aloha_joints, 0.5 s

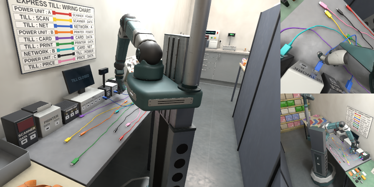R joints 83 61 89 30 142, 137 -555 841, 42 -43 -80, -56 57 -60, 0, tips 53 55 112, 20 47 121, 5 37 70. Torso joints 752. Base. Camera 291 746 1343, -24 -90 -36, -97 24 5
[1.449, 1.071, 1.551, 0.517, 2.486, 0.00, 0.053, 0.055, 0.112, 0.020, 0.047, 0.121, 0.005, 0.037, 0.070, 0.752, 0.000, 0.000, 0.000]

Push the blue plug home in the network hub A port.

[1.430, 1.086, 1.513, 0.540, 2.503, 0.00, 0.053, 0.055, 0.112, 0.020, 0.034, 0.113, 0.006, 0.037, 0.071, 0.752, 0.000, 0.000, 0.000]
